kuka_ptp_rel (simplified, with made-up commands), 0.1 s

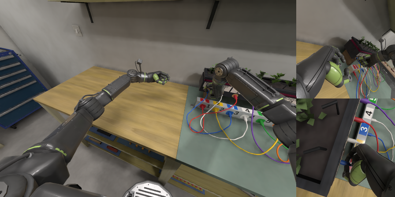R joints 81 33 -67 70 59 -94 149, 655 -247 112, 51 40 -76, -20 -80 -56, 0, tips 14 37 105, 18 60 108, 7 45 63, -10 43 56, -22 41 51. L joints 69 20 -57 51 133 -53 6, 630 -6 176, -36 -91 -22, -93 37 -1, 9, tips 18 -30 106, 18 -64 108, 6 -43 74, -10 -40 66, -21 -39 59. Torso joints 391. Base. Camera 105 15 506, 72 15 -68, 20 -98 0

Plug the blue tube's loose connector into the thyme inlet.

R: PTP_REL {A1 -0.02, A2 0.11, A3 0.02, A4 0.25, A5 0.02, A6 -0.07, A7 0.12}
R: GRIP(4.3)
R: SET_thumb({thumb_x -0.5, thumb_y -2.5, thumb_z 0.5})
R: SET_index({index_x -0.6, index_y 1.8, index_z 0.1})
L: PTP_REL {A1 -0.02, A2 0.09, A3 -0.02, A4 0.23, A5 -0.03, A6 0.10, A7 0.10}
L: GRIP(9.5)
